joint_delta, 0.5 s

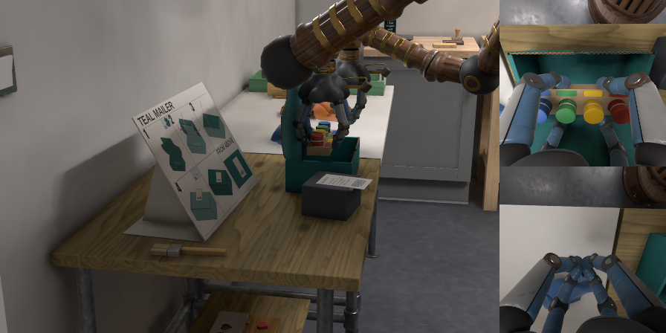R joints 42 32 -40 87 22 -111 -69, 699 -405 95, 0 0 -100, 33 94 0, 6, tips 0 -14 178, 12 -1 178, 1 12 178, -11 -2 178. L joints 13 55 -83 90 55 -95 53, 603 -107 109, 0 0 -100, -93 36 0, 77, tips 0 49 178, 47 3 178, -4 -47 177, -48 -4 177. Torso joints 453. Base. Camera -351 1472 600, 58 -76 -29, -80 -60 -2

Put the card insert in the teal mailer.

R500500500500500500500494t500502499i497500499m502497498r502500499 L494463469436463567477485t500488496i486486495m514515494r517515494 B500500500
